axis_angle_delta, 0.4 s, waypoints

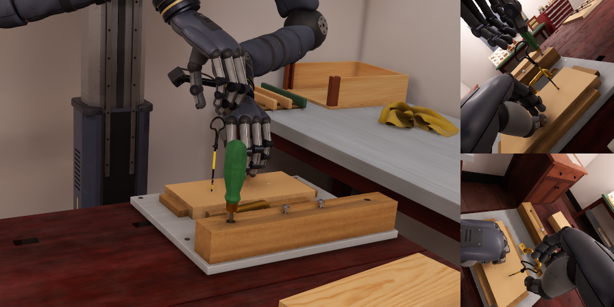R 453 -48 159, 1 -1 -100, 82 58 0, 31, tips 15 24 124, 21 69 125, 4 71 125, -13 69 122, -27 71 110. L 431 9 38, 36 -13 -92, -87 32 -38, 1, tips 15 -39 124, 21 -56 125, 4 -56 125, -13 -56 121, -28 -58 109. Base. Camera 1334 -536 391, -82 49 -29, 49 87 7

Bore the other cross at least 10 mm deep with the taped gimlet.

right position: 0.5 -0.7 -0.1; rotation: 0.00 0.02 1.00 48.8; gripper: 2.9; thumb: 0.0 0.1 0.0; index: 0.0 0.0 0.0; middle: 0.0 -0.2 0.0; ring: 0.0 0.0 0.0; little: 0.0 0.0 0.0
left position: -0.1 0.2 -0.8; rotation: 0.53 0.84 0.09 0.6; gripper: 1.5; thumb: 0.0 1.3 0.3; index: 0.0 0.0 0.0; middle: 0.0 0.0 -0.1
